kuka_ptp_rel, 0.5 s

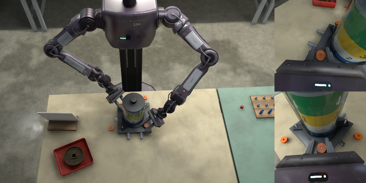R joints 6 54 -74 113 12 -20 -147, 339 -57 51, 53 55 -64, 72 -70 0, 33. L joints 59 45 -109 87 -5 9 -124, 485 67 49, 28 -71 -64, -93 -37 1, 33. Torso joints 809. Base. Camera 1251 -10 1643, -54 2 -84, 4 100 0

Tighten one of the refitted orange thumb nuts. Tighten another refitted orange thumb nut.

R: PTP_REL {A1 1.27, A2 1.46, A3 1.11, A4 -0.80, A5 -2.42, A6 1.59, A7 2.50}
R: GRIP(31.8)
L: PTP_REL {A1 -1.03, A2 0.52, A3 0.06, A4 2.30, A5 0.49, A6 -2.10, A7 -0.61}
L: GRIP(31.8)
SET_base({forward -0.1, left 0.0, turn_left 0.02})
